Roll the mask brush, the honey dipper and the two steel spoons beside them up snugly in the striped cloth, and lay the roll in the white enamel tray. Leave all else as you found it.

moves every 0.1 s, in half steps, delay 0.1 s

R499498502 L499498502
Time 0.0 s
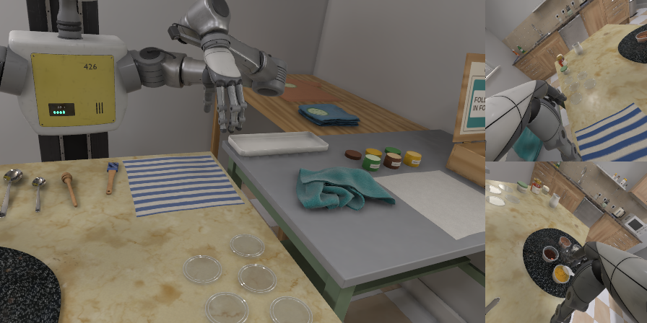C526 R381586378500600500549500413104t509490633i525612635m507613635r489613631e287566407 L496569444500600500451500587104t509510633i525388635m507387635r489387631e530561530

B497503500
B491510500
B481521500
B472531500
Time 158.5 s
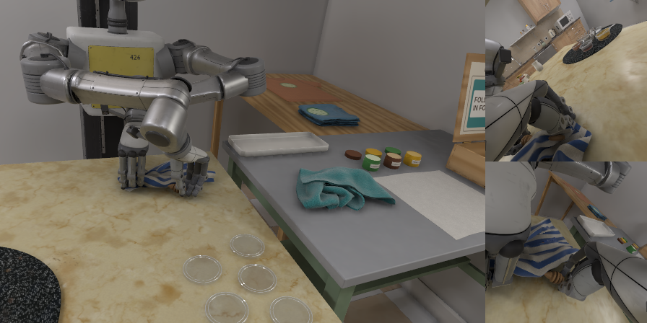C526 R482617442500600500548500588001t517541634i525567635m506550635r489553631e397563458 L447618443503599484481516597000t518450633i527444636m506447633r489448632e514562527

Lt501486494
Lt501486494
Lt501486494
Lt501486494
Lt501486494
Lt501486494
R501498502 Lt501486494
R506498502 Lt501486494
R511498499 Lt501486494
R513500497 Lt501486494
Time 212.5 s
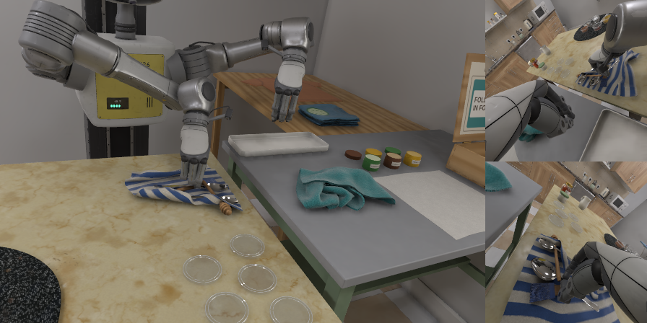C526 R488617450500600500508500400000t518542623i519558624m507547580r489544571e410534441 L537578487501600509509491599000t518453633i526443636m506445634r489445631e556535594

Rt501507497m500500496r500500497
Rt501508497i501494498r500500497
Rt501509497i501493497m500500497r500500497
Rt501510496i502492496m500500497r500500497
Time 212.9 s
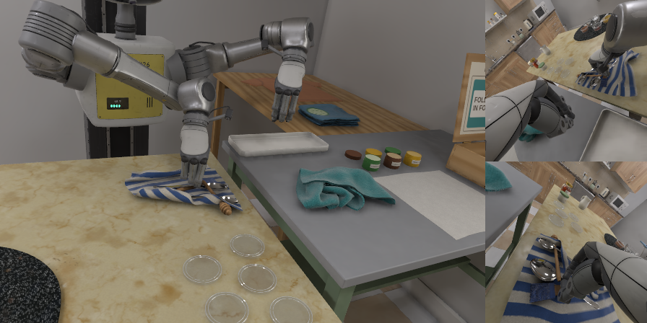C526 R488618450500600500508500400000t518542622i519557623m507547575r489544567e410534441 L537578487501600509509491599000t518453633i526443636m506445634r489445631e556535594

R498496501
R496492505t501510496m500500497r500501497
R493490511
R490488514t501509496m500500497r500501497
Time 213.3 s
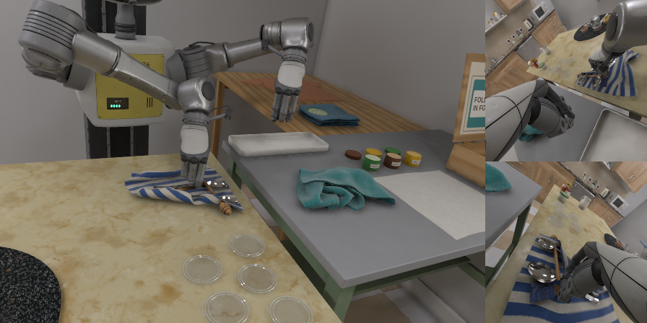C526 R488617450500600500508500400000t518543622i521557624m507547572r489544564e410534441 L537578487501600509509491599000t518453633i526443636m506445634r489445631e556535594

R486488513
R486488515t501509496m500501498r500501498e497486503
R486480513t500505498i499496498m500502499r500501500
R486464506t500504499i500496498m500501501r500500502
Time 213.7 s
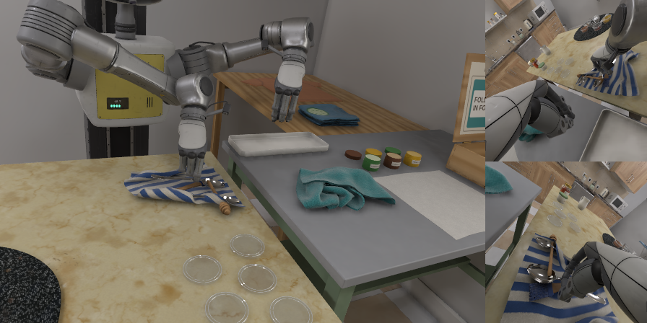C526 R486615453500600500508500400000t519544622i521556623m507547569r489545561e409532441 L537578487501600509509491599000t518453633i526443636m506445634r489445631e556535594

R485452502m500500503
R483448502m500499504r500499503
R487458503
R491476502
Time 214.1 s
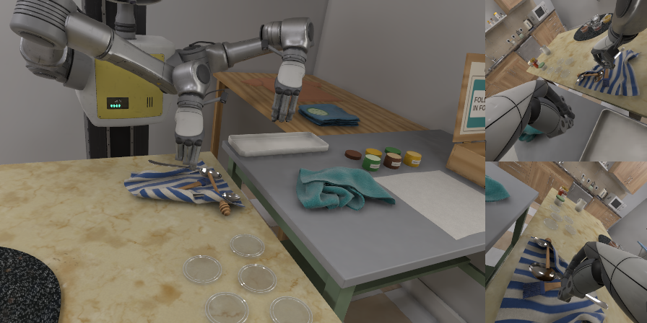C526 R483607453500600500508500400000t519544622i520556624m507548571r489545563e405526442 L537578487501600509509491599000t518453633i526443636m506445634r489445631e556535594

Rm500500501r500500501
hold
hold
Ri500495498
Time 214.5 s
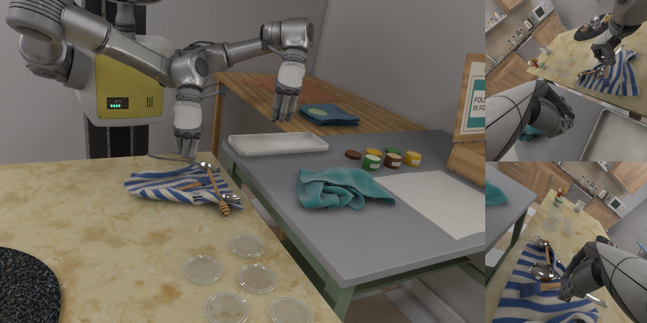C526 R482604454500600500508500400000t519544622i520556624m507547573r489545565e404524442 L537578487501600509509491599000t518453633i526443636m506445634r489445631e556535594

hold
hold
Rt500505498
Ri501495497
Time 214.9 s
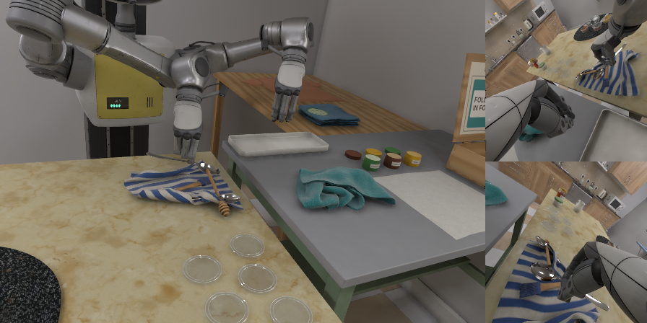C526 R482604454500600500508500400000t519544622i520556624m507547573r489545565e404524442 L537578487501600509509491599000t518453633i526443636m506445634r489445631e556535594

hold
R498504501t500506498i501494497
R496516501t500505498m500500499r500500499
R495526503
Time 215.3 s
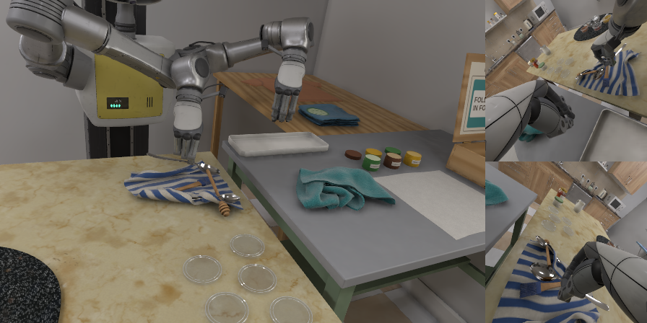C526 R482605454500600500508500400000t519544622i520556624m507547573r489545565e404525442 L537578487501600509509491599000t518453633i526443636m506445634r489445631e556535594

R495530505m500501500r500499500
R492528506m500500501r500500501 Li499502500
R490522508t500506498m500501500r500501500e505512497
R487514511t501507497i502493496m500500499r500501499e501504498
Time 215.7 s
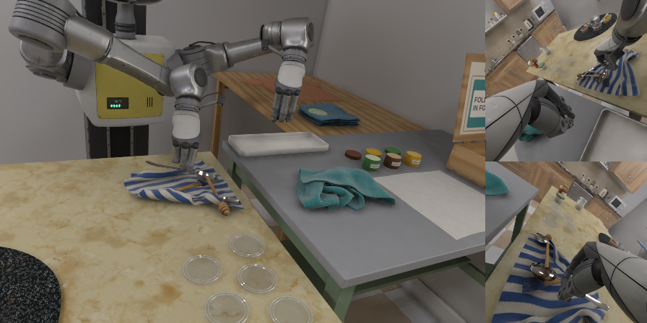C526 R481611454500600500508500400000t519544622i520556624m507547572r489545565e406528441 L537578487501600509509491599000t518453633i526443636m506445634r489445631e556535594

R481508516t501508497i502492496m500501498r500501498
R479498517t501508497m500500498r500500498
R478484513t501509496i501491495m500500498r500501498
R474468503t501508496m500500498
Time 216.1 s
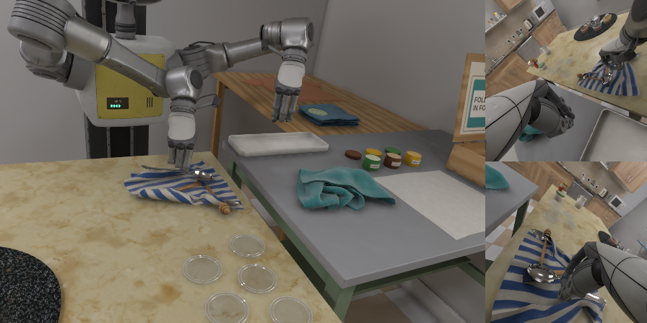C526 R478612457500600500508500400000t519544622i521556624m507548570r489546562e405528441 L537578487501600509509491599000t518454633i526443636m506445634r489445631e556535594

R467454491t501505498i500495497m500500499
R453456475500494500500m500500501r500499501
R429474456500486500500t500506498i500494497m500500502r500499502e404486473
R411492440502480501500e377500466
